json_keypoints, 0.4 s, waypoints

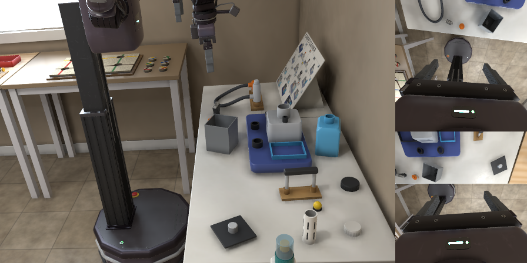R 424 -451 452, 3 5 -100, 5 -100 -5, 110. L 306 -31 497, 0 0 -100, 0 -100 0, 110. Base. Camera 467 -1645 872, -7 87 -49, 100 4 -8
{"right": {"points": [421.2, -456.6, 571.4, 420.8, -386.0, 454.6, 427.6, -515.7, 448.6]}, "left": {"points": [306.4, -31.4, 617.2, 306.3, -96.1, 497.0, 306.3, 33.9, 497.3]}, "base": [0.0, 0.0, 0.000]}

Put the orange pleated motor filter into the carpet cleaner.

{"right": {"points": [395.9, -494.3, 534.4, 391.2, -412.4, 425.4, 417.7, -538.3, 407.1]}, "left": {"points": [306.5, -31.2, 617.2, 306.5, -96.0, 497.1, 306.5, 34.0, 497.3]}}
